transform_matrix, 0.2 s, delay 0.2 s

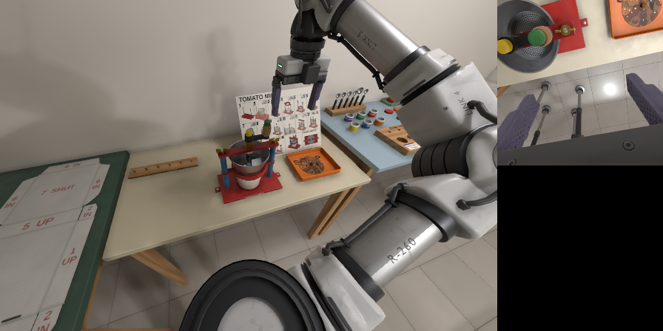R 684 -97 354, 1 0 -100, 35 -94 0, 100. Camera 251 4 567, 70 4 -71, 5 -100 0
matrix: 0.936 0.352 0.013 0.684 0.352 -0.936 0.001 -0.097 0.013 0.004 -1.000 0.354; gripper: 0.100

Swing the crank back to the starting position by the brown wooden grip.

done
